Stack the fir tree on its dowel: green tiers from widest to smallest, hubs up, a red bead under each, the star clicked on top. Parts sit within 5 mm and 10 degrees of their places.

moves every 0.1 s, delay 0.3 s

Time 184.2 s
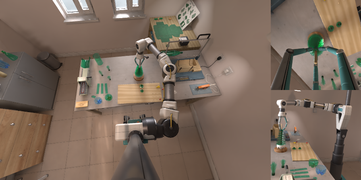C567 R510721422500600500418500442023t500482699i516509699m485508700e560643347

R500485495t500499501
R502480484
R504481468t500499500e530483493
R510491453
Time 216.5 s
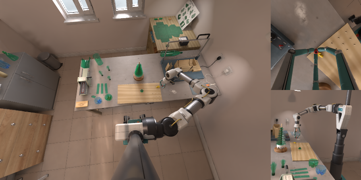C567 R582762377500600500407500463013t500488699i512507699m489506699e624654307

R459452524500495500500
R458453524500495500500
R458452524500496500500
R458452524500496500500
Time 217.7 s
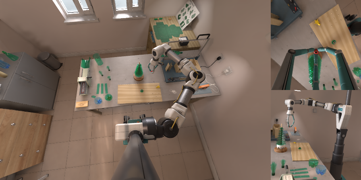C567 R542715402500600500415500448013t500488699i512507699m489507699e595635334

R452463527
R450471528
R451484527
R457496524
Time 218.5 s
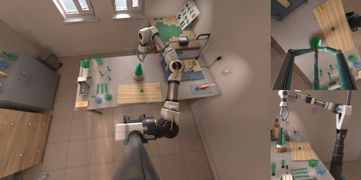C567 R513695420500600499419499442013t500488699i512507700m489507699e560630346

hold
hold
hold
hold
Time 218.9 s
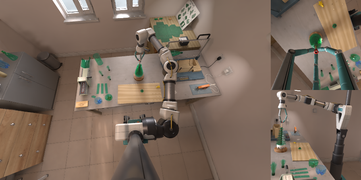C567 R511700422500600500418500442013t500488699i512507700m489507699e558632346

Ri484492493m513493495
R499499498
hold
hold
R499500498
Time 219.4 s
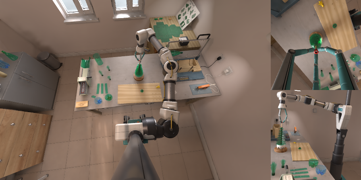C567 R511700422500600500418500442013t500488699i512507699m489507699e558632346

R499502498
R499505498
R499506498
R499506498
R499506498
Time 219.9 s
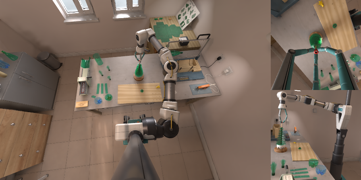C567 R511701422500600500418500442013t500488699i512507699m489507699e559633346

R499505498
hold
hold
hold
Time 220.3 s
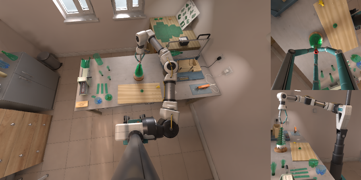C567 R511703422500600500418500442013t500488699i512507699m489507699e559634346

hold
R499507498
R499516498
R499523498
R499523499
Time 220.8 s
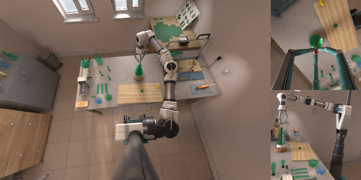C567 R511704422500600500418500442013t500488699i512507699m489506699e559634346

R499515498
Rt501507498i488494496m510496497
Rt500502499i496498499m503499499
R499498498t500499500i501500500m499500500
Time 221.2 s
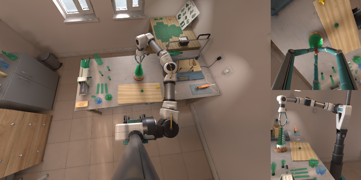C567 R511711422500600500418500442013t500488699i512507699m489506699e560638347

Rt500499500i501501500m499501500
Rt500498500i502501500m499501500
Rt500498500i502501500m499501500
Rt500494500i505503500m496503500
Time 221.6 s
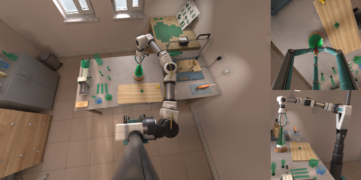C567 R511712422500600500418500442017t500486699i513507699m487507699e560638347

Rt500494500m495503500
R499499499
hold
R499493496
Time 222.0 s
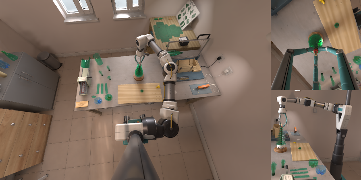C567 R511712422500600500418500442026t500480699i517510699m483509699e560638347

R500484492
R501480479
R504484461
R506502449
R508523446i501500500
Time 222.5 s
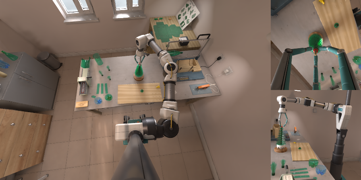C567 R511709421500600500418500442030t500479699i518511699m481511699e563636346

R507542450e539513490
R507553456e531518492
R506558459
R506559460
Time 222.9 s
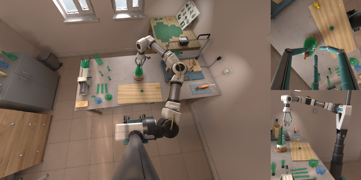C567 R513711406500600501418500442030t500479699i519511700m481511699e578636342

R507559460500500500500
R507559460
R507559461
R507559461
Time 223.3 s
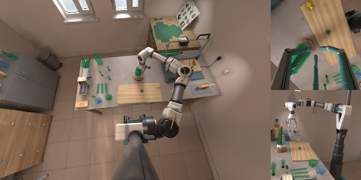C567 R515731392500600500418500442030t500479699i519511700m481511699e586643340

R507558460
R507555459e510524494
R506547462e509520494
R505536468e507515495
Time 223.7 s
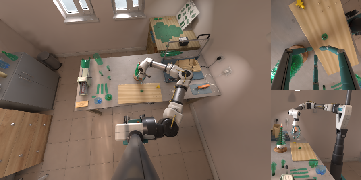C567 R518752379500600501418500442030t500479699i519511700m481511699e592652337

R504523477
R501511487
hold
R499500498
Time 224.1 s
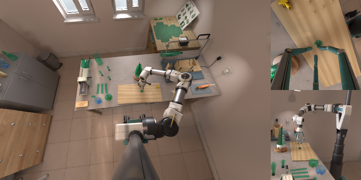C567 R520767367500600500418500442030t500479699i519511700m481511699e594657336

hold
hold
hold
hold
hold
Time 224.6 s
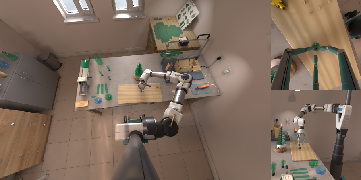C567 R520769366500600500418500442030t500479699i519511700m481511699e594658336

R499499500
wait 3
R500505499
R500512500
R500518500
R499519500
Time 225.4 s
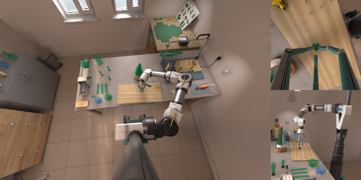C567 R520770366500600500418500442030t500479699i519511700m481511699e594658336

R499518499
R499516499
hold
R500505499
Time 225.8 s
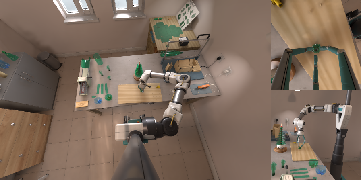C567 R520776366500600500418500442030t500479699i519511700m481511699e593661336

hold
Rt500502500i497499500m503499500
R499499499t500504500i495498500m504498500
Rm504498500
